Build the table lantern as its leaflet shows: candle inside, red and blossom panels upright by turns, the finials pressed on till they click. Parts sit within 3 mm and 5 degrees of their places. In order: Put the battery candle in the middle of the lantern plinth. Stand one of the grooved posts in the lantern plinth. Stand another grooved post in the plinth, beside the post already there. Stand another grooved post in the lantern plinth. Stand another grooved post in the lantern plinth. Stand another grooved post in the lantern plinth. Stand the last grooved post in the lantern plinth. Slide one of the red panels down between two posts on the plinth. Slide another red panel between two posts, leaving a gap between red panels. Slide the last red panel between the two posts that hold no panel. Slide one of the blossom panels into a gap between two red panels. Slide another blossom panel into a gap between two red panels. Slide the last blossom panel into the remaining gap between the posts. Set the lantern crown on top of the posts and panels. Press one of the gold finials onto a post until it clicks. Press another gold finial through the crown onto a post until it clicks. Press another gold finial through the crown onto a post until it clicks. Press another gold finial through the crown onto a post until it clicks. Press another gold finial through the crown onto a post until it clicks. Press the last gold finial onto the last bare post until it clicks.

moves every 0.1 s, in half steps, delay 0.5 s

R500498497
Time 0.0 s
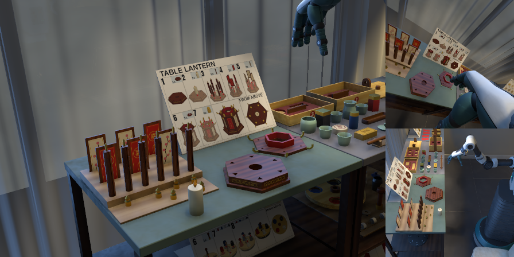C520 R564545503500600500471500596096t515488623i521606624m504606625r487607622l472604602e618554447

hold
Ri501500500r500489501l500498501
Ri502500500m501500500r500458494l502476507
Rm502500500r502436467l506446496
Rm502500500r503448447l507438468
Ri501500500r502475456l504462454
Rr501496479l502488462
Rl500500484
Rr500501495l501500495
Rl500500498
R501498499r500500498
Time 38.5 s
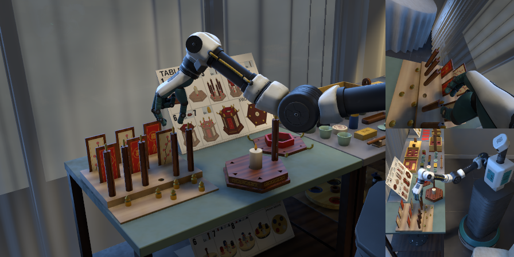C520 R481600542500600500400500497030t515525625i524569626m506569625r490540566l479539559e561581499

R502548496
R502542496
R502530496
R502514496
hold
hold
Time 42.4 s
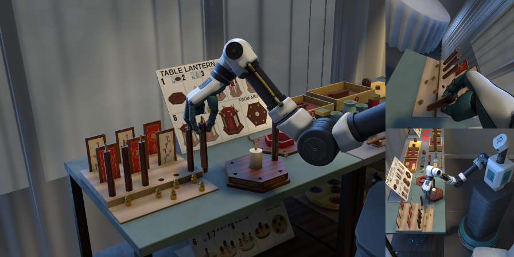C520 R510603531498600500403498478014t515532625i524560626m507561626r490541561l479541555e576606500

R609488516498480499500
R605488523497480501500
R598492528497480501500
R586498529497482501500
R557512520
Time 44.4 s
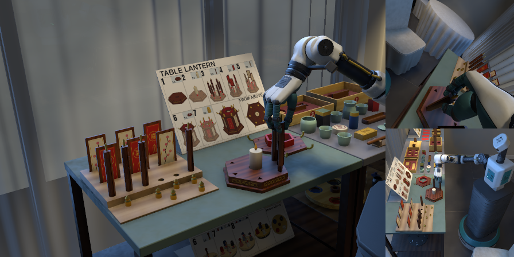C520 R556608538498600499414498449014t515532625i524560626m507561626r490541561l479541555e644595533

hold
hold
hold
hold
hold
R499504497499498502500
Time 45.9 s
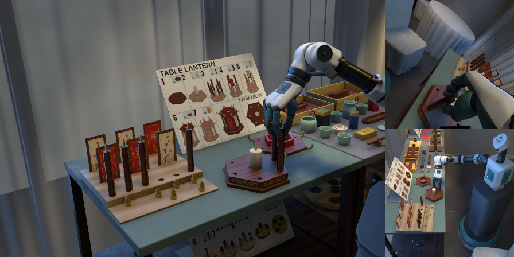C520 R556612538497600498414497448014t515532625i524560626m507561626r490541561l479541555e646596532

Rt500497500i499503500m500504500r500500501
Rt500495500i500505500m500506500
Rt500492500i500509500m500508500r500500502l500500502
Rt500495500i500507500m500505500
Ri500503499
Rm500500499r499500502l500500502
hold
Rr500500502
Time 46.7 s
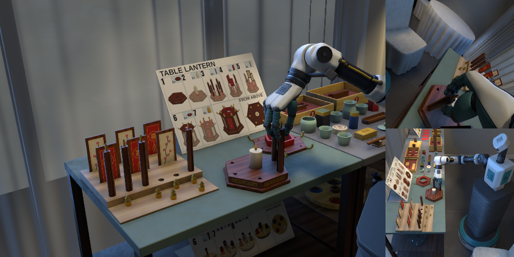C520 R556612538497600498414497448025t515527625i524566626m507567626r491541562l479541556e646596532

Rl500499501
R500494496
R500478496
R499456497
R499440497
R496434500
R479434514500504500500
R455438531500510500500
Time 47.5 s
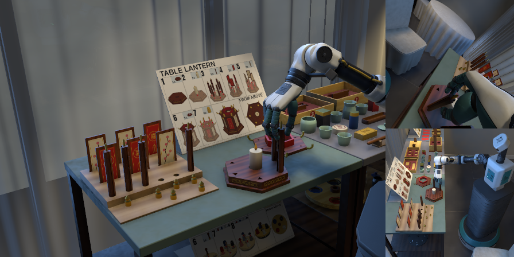C520 R556611538497600498414497448030t515524625i524569625m507569625r490541566l478540559e646595532

R428456544501518498500
R408472552501522498500
R398484549501524498500
R393488542501526498500
R390492531502526496500
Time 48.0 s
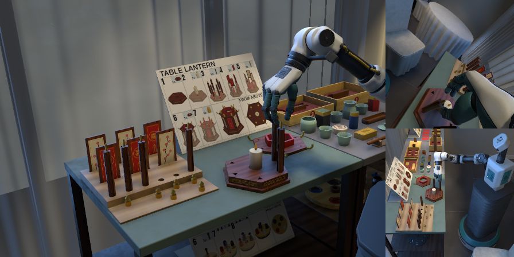C520 R554598540497600498414497450030t515524625i524569625m507569625r490541566l478540559e633595534

R387494518504526497500
R385494506505526498500
R385494497504526500500
R387494484503526499500
R393500476503524499500
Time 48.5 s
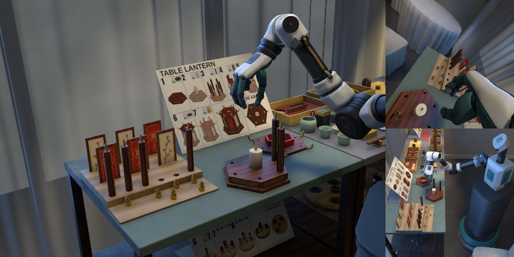C520 R528592553498600497405498469030t515524625i524569625m507569625r490541566l478540559e595596524

R413530473504520500500
R439564478504514500500
R467592485
R486598493502504501500
R496598498
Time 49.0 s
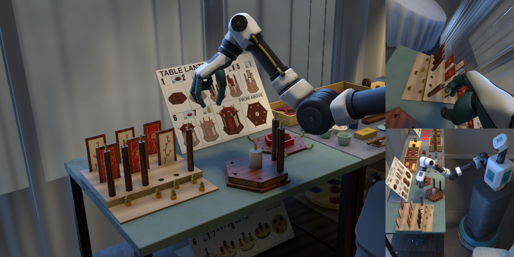C520 R503591552500600498401500488030t515524625i524569625m507569625r490541566l478540559e571585510

R499592497
R502576496
R502556496
R502528496
R502510496
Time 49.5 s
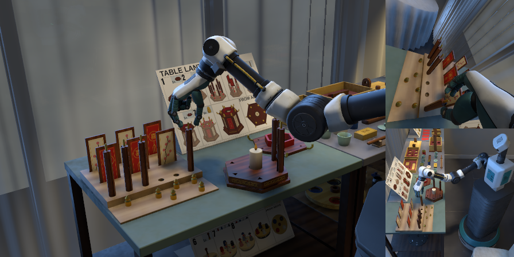C520 R491609549500600499400500496030t515524625i524569625m507569625r490541566l478540559e569593503

hold
hold
hold
R499486497e499488502
R499470497e500470500
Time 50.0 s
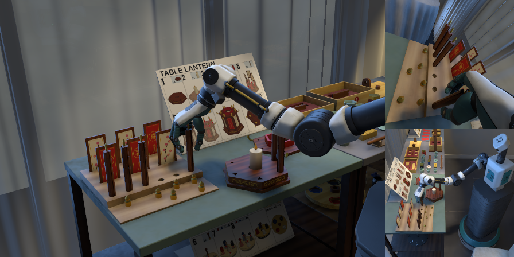C520 R491625549500600500400500497030t515524625i524569625m507569625r490541566l478540559e572599502

R501452498e500452500
R502440496e502442501
R502446496e502444501
R502452496e503448499
R502460496e503452499
R501460498e503452499
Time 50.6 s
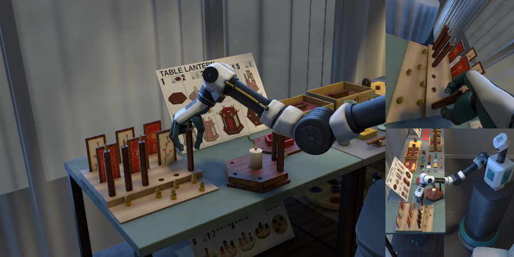C520 R491618549500600500400500497030t515524625i524569625m507569625r490541566l478540559e572594502

R501460498e503452499
R502460496e503452499
R502456496e503450499
R502458496e503450499
R499458497e502452501
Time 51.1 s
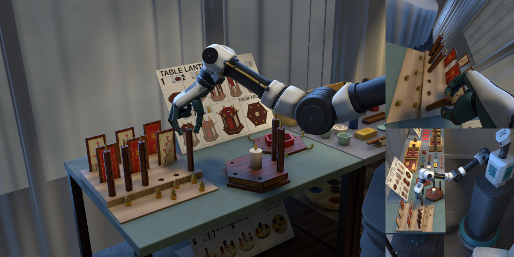C520 R491608549500600500400500497030t515524625i524569625m507569625r490541566l478540559e572582501

R500470496e503458499
R500482496e503474499
R502494496
hold
hold
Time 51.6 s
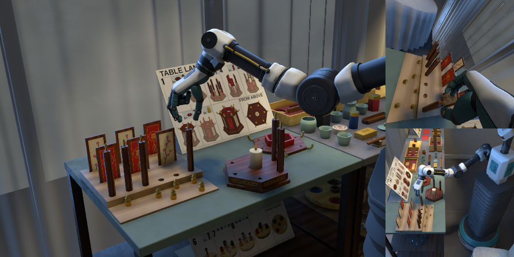C520 R491598549500600500400500497030t515524625i524569625m507569625r490541566l478540559e572570501

hold
hold
R504510497
R504528497
R504544497
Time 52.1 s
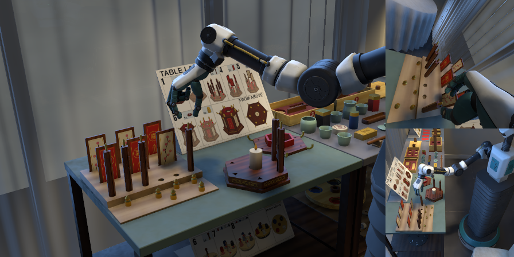C520 R491597549500600500400500496030t515524625i524569625m507569625r490541566l478540559e573567501

R501544498
R502544496
R502542496
R500532496
R502522496
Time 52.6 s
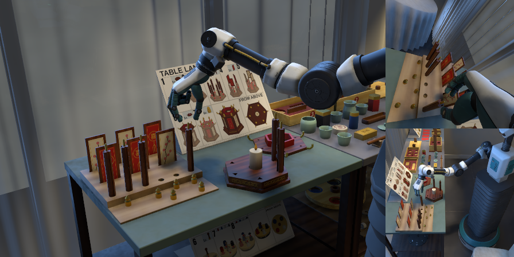C520 R491604549500600500400500497030t515524625i524569625m507569625r490541566l478540559e573569500

R502508496
R502502496
hold
hold
hold
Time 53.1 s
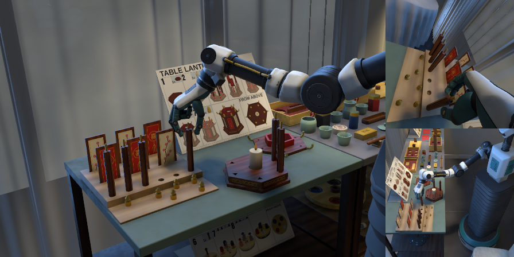C520 R491612549500600500400500497030t515524625i524569625m507569625r490541566l478540559e574571500

hold
hold
hold
R502494496
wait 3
Rt500507499i500495500m500496500
hold
Rt500506500i500495500m500496501
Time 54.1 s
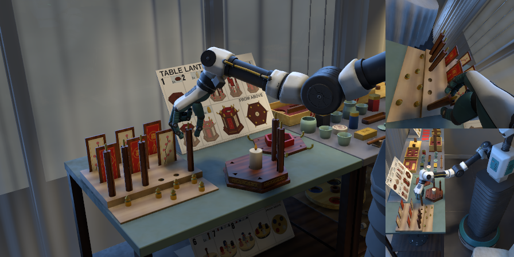C520 R491613549500600500400500497030t515524625i524569625m507569625r490541566l478540559e575571499

Rt500504500i500495500m500496500
Ri500495500m500495500
Rt500504500i500495500m500495500
Rt500499500i499500500m500495500
Rt500502500i499499500m500499500
Rt501505498i499498499m500499499r500500498l501500499
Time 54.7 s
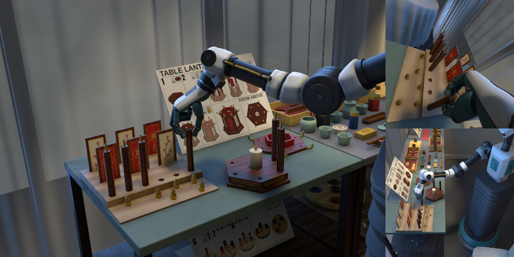C520 R491613549500600500400500497017t515531624i524562625m507564625r490541566l478540559e575571500

Rt501507498i500497499r500500497l501500498
R501486498i500496499m500498499l501500497
R501470498r500500497
R501454498l500500498
R502450496
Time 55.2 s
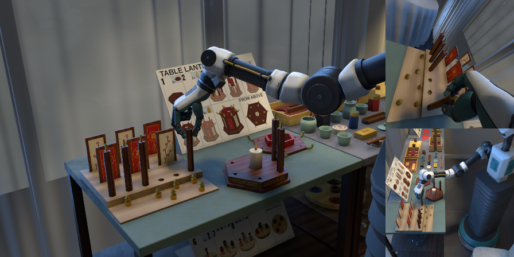C520 R491613549500600500400500497015t515531625i523561626m507561626r490541565l478539559e575571500

R502458496
hold
hold
R502496496
hold
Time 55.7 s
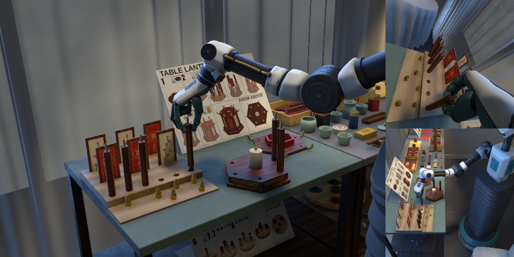C520 R491606549500600500400500497014t515532624i524560626m507561625r490541561l479540556e574570500

hold
hold
hold
R522496489502508501500
R545494478502516501500
R571494467500522500500
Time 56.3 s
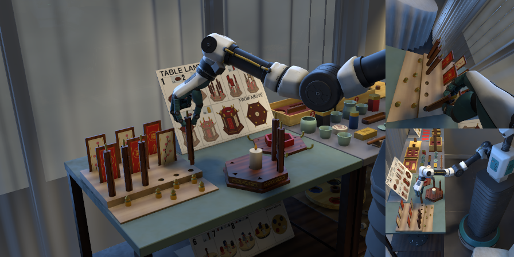C520 R492604549500600500400500497014t515532624i524560626m507561625r490541561l479540555e574569500

R584490460499526502500
R597492456499530502500
R604492450499534502500
R609490450497534501500
R610488449497536501500
R609486450498536499500
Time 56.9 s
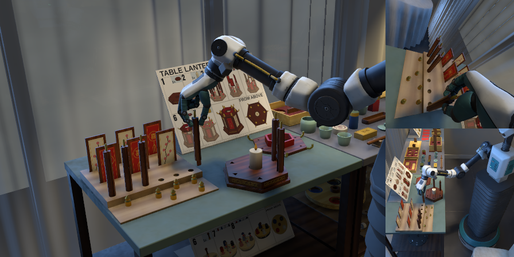C520 R503603544499600501400499510014t515532624i524560626m507561625r490541561l479540555e583584495

R606488451500534500500
R581502461500526500500
R549524476498514499500
R516528490
R504516497499502497500
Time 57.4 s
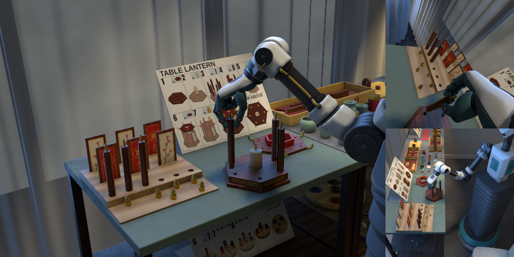C520 R529601533497600501408497538014t515532624i524560626m507561625r490541561l479540555e602601484

hold
R499498497
hold
hold
hold
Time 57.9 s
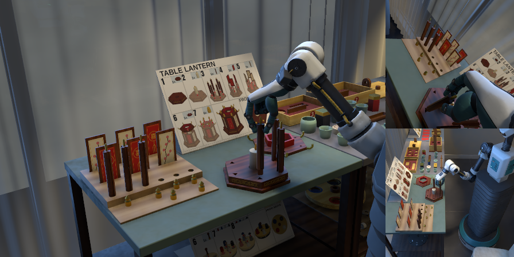C520 R540604527496600500413497549014t515532624i524560626m507561625r490541561l479540555e611606478

R499498497
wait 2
R499498497
R498502499
R498506499
R498508499
R499508497
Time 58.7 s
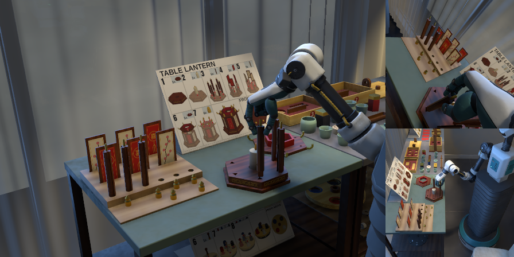C520 R540605528497600501413497550014t515532624i524560626m507561625r490541561l479540555e611606477

R499508497
R499506497
R501502498
hold
hold
R499498497
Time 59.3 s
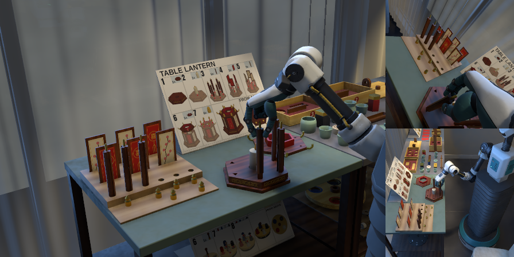C520 R540607528497600500413497550014t515532624i524560626m507561625r490541561l479540555e612607477

hold
R500502496
R502508496499498502500
R502512496
R501512498
R501508498
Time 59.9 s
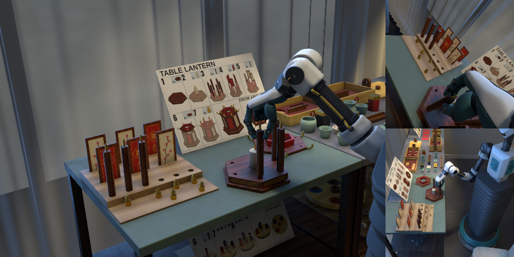C520 R540608528497600501413497550014t515532624i524560626m507561625r490541561l479540555e613607476

R499504497
hold
R499498497
hold
Rt501503499
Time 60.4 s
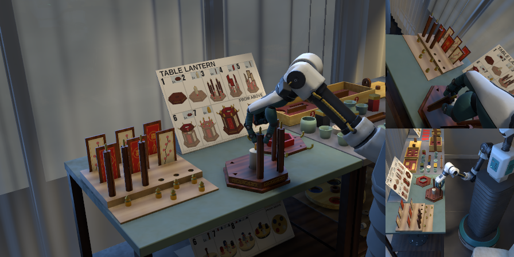C520 R540611528496600500413497549014t515532624i524560626m507561625r490541561l479540555e615607476

Rt500501500i500499500m500499500
Rt500499500i500501500m500501500
Rt500497500i500504500m500504500
Rt500495500i500506500m500506500
Rt500493500i500509500m500507500r500500502l500500502
Rt500496500i500506500
hold
Rr500500502l500500502
hold
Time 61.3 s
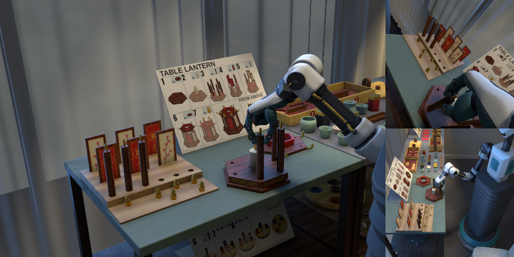C520 R540612528496600500413497549020t515529624i524563626m507564625r490541561l479540555e615608476

R499494497i500499500r500500502
R499478497l500500501
R499458497
R499442497
R496438498501498498500
R479434496501494498500
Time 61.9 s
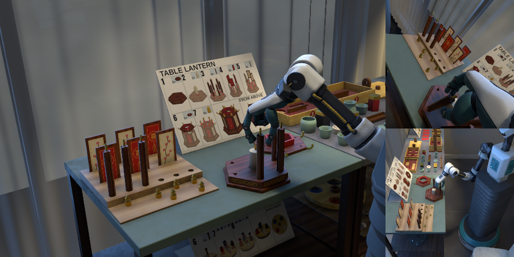C520 R540611528496600500413497549030t515525624i524569626m507569625r491540565l478540559e615608476

R458440494501490498500
R428456492500482500500
R404474489501478498500
R391486489501474498500
R389490488501474498500
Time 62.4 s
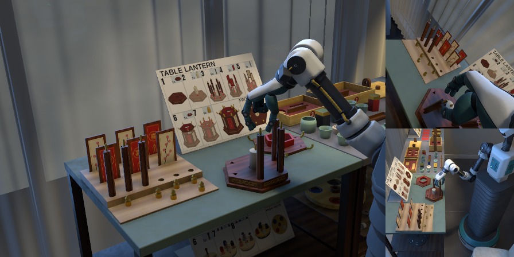C520 R539599528497600500412497548029t515525624i524568626m507569625r491541565l478539559e607604480

R391494489500472500500
R391496489500474500500
R391496489502474501500
R391494489502474501500
R395494489502474501500
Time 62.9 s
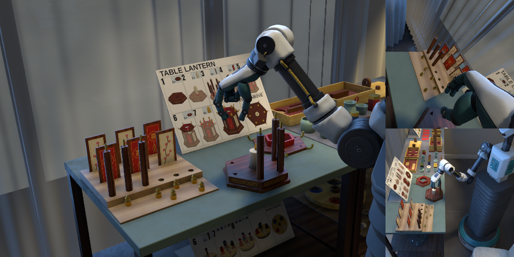C520 R517593526498600500405498531029t515525624i524568626m507569625r490541565l478539559e586594479

R404496491500476500500
R426502491500482500500
R449508494502488501500
R476508494
R493502496
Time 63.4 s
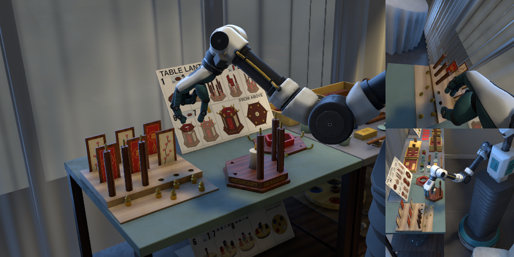C520 R490592524500600500400500508029t515525624i524568626m507569625r490541565l478539559e571578481

hold
hold
B503500500
B511501501
B521501502
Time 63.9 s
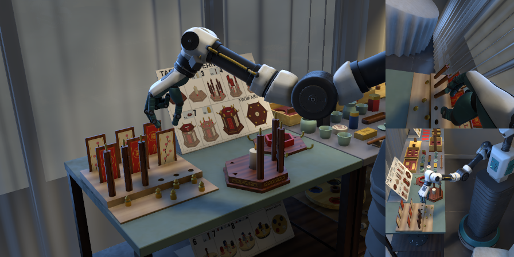C520 R478594523500600500400500498029t515525624i524568626m507569625r490541565l478539559e565568483

B530502503
B534502504
B533502504
B527501503
B517501501
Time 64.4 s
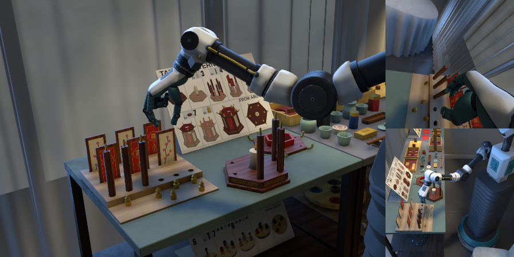C520 R474593524499600500400499498029t515525624i524568626m507569625r491541565l478539559e561568485

hold
hold
hold
hold
hold
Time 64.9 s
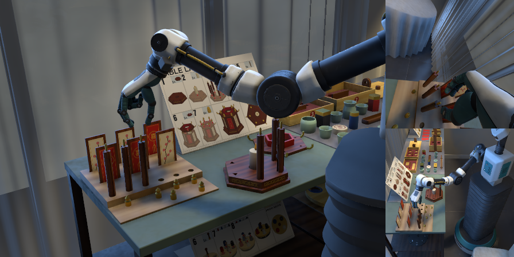C520 R458595530501600500400501497029t515525624i524568626m507569625r490541565l478539559e547569490

hold
hold
hold
hold
hold
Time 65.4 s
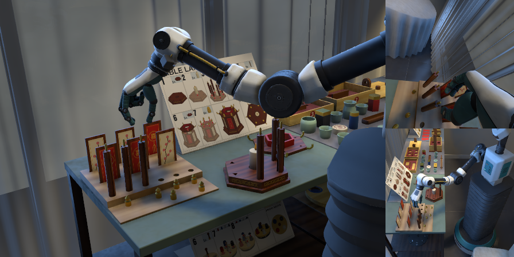C520 R460594529500600500400500497029t515525624i524568626m507569625r490541565l478539559e547569491

hold
R499518497
R499538497
R502554496
R502554496500498500500
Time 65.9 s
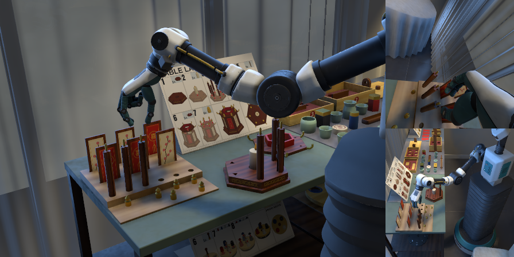C520 R460594529500600500400500497029t515525624i524568626m507569625r490541565l478539559e547569491

R502556496
R502552496
R502540496
R502530496
R501514498
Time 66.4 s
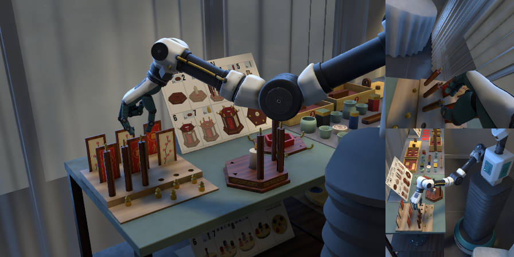C520 R460605529500600500400500497029t515525624i524568626m507569625r490541565l478539559e548571490

hold
hold
hold
hold
Rt500505500i500494500m500495500
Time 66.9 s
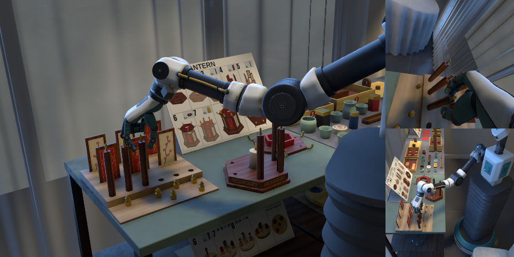C520 R460614529500600500400500496029t515525624i524568626m507569625r490541565l478539559e550574490

hold
Ri500494500m500495500
Rt500504500i500493500m500494500
Rt500504500i500494500m500495500
Ri500493500m500494500
Rt500499500i499499499m499494500
Rt501504499i499496499m499498499
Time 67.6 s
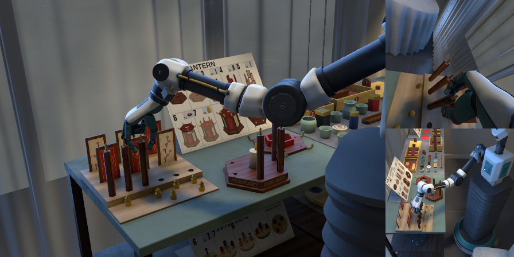C520 R460614529500600500400500497021t515529624i524563626m507565625r491541565l478539559e550574490

R502494496t501507498i499496498r500500498l501500498
R502486496r500500497
R500474496m500499499l501500497
R499466497i499496499r499500497
R501462498
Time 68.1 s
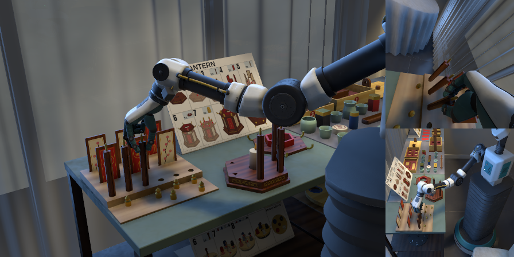C520 R460613529500600500400500496015t515528625i524558626m506558626r490541565l478539559e550574490

R501464498
R502470496r500501499l500501499
R502480496
hold
hold
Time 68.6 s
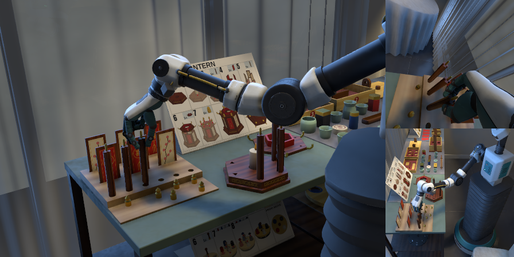C520 R459608529500600500400500497014t514530624i524558626m506560625r490540562l479540556e549573490

hold
R521496507500496500500
R545494517500492500500
R574494531500488500500
R592492540500484500500
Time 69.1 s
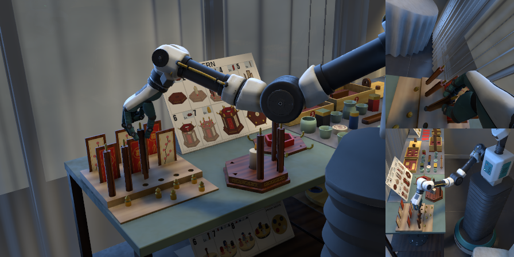C520 R460605529500600500400500496014t514530624i524558626m506560625r490541561l479541555e549572490

R605494545498482499500
R609494547498480499500
R611494548498480499500
R609492547498480499500
R611492548496480498500
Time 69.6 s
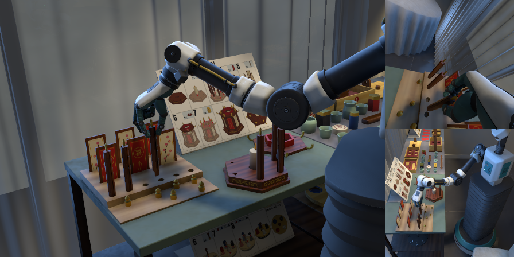C520 R472604535500600500401500489014t514530624i524558626m506560625r490541561l479541555e556579495

R611492548496480498500
R611492548498480499500
R609490547498480499500
R609488547498480499500
R609488547497480501500
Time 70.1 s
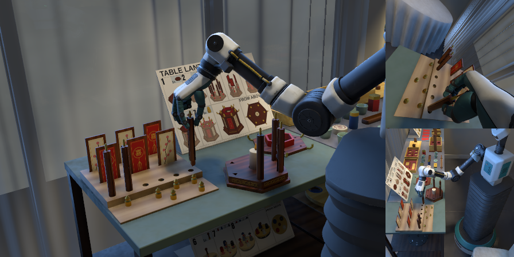C520 R498603547500600499404500473014t514530624i524558626m506560625r490541561l479541555e576587510

R605490545497480501500
R595496539498484499500
R563514527498490499500
R530528512498494499500t500505499
R506524501
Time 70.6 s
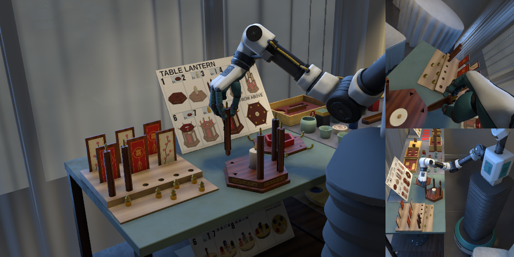C520 R525602559500600499410500457014t514530624i524558626m506560625r490541561l479541555e604584528

hold
hold
hold
hold
hold
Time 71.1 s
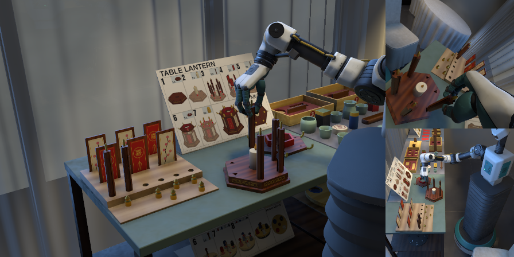C520 R539605565501600497414499449014t514530624i524558626m506560625r490541561l479541555e618578534

R500498496500502500500
R500500496500504500500
R499500497503506499500
R499500497503506499500
R499502497500504500500
R500504496500502500500
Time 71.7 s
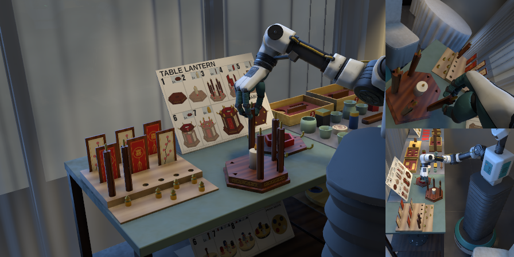C520 R539606565501600497414499449014t514530624i524558626m506560625r490541561l479541555e618578534

R499508497500502500500
R500508496
R501506498
hold
hold
